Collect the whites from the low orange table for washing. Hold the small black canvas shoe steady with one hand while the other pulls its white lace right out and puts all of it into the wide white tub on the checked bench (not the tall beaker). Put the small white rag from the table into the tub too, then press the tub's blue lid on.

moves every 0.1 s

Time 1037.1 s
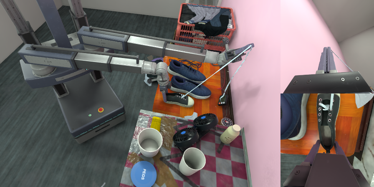C553 R541722413520598494475500403048e503661421 L616610402499417444403515481001e593661443

L508484543488497499500
L509488544491496499500
L509492544495496499500
L508494544496496499500
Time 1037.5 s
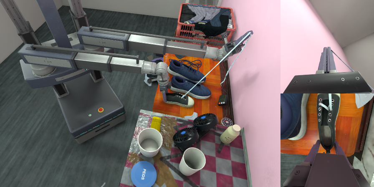C553 R541722413520598494475500403048e503661421 L620606419500412453404514474001e595661452

L509495544497496499500
L509495543497496500500
L509495543497496500500
L508496543497496499500
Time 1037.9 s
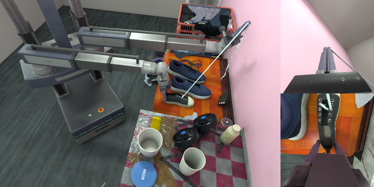C553 R541722413520598494475500403048e503661421 L624605437502410457406513468001e597661465

L509496543498497499500
L509497543499497499500
L509497543499497500500
L509497542499496500500
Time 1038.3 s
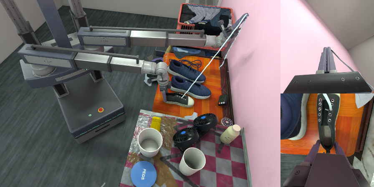C553 R541722413520598494475499403048e503661421 L628605454503409458408513464001e601661479

L509497541499497500500
L507498533500497499500
L504498523
L501498511
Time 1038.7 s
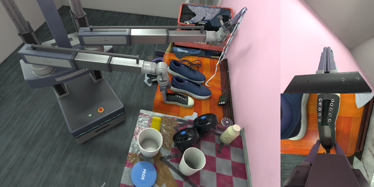C553 R541722413520598494475500403048e503661421 L631605466504409459409514461001e603661491

hold
hold
hold
hold
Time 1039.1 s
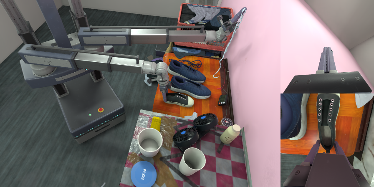C553 R541722413520598494475500403048e503661421 L631605466504409459409514461001e603661492

hold
hold
L499498500
hold
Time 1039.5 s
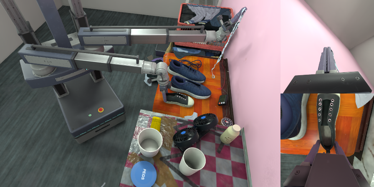C553 R541722413520598494475500403048e503661421 L631605466504409459409514461001e603661492

hold
hold
hold
hold
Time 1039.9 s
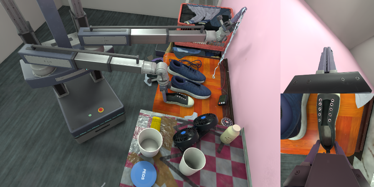C553 R541722413520598494475500403048e503661421 L631605466504409459409514461001e603661492

hold
hold
hold
hold
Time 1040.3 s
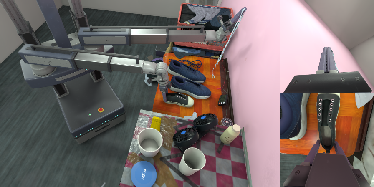C553 R541722413520598494475500403048e503661421 L631605466504409459409514461001e603661492

hold
hold
hold
hold
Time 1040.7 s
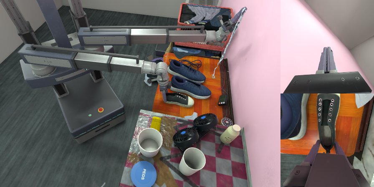C553 R541722413520598494475500403048e503661421 L631605466504409459409514461001e603661492

hold
hold
hold
hold
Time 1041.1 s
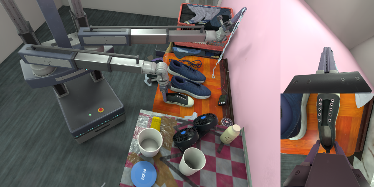C553 R541722413520598494475500403048e503661421 L631605466504409459409514461001e603661492

hold
hold
hold
hold
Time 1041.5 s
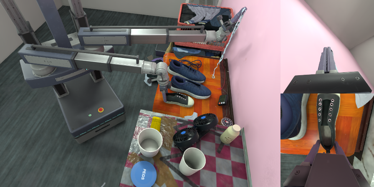C553 R541722413520598494475500403048e503661421 L631605466504409459409514461001e603661492

hold
hold
hold
hold
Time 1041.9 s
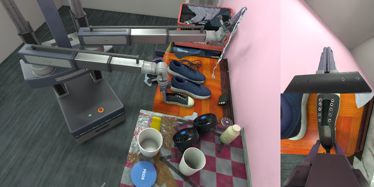C553 R541722413520598494475500403048e503661421 L631605466504409459409514461001e603661492

hold
hold
hold
hold
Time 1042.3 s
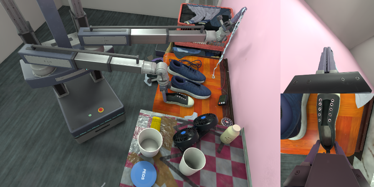C553 R541722413520598494475500403048e503661421 L631605466504409459409514461001e603661492

hold
hold
hold
hold
